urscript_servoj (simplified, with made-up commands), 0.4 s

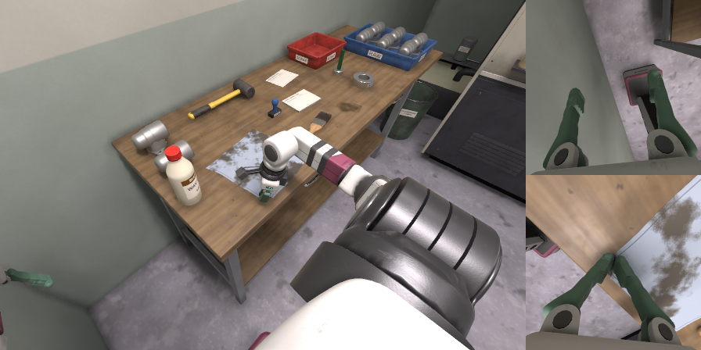R joints 7 46 83 -128 84 -41, 396 -367 14, 15 10 -98, 62 -79 1, 2. L joints 50 5 53 9 -101 11, 560 214 68, 0 0 -100, 0 -100 0, 100. Torso joints 862. Camera 99 -52 627, 44 -47 -76, -72 -69 0
right: servoj([0.1226, 0.7953, 1.4536, -2.2414, 1.4660, -0.7162])
right: rq_move(250)
left: servoj([0.8784, 0.0850, 0.9302, 0.1620, -1.7679, 0.1987])
left: rq_move(0)
set_torso([0.862])

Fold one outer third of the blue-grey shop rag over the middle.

right: servoj([0.1473, 0.7870, 1.3730, -2.2400, 1.4466, -0.7640])
right: rq_move(241)
left: servoj([0.8992, 0.0803, 0.8891, 0.1591, -1.7504, 0.2010])
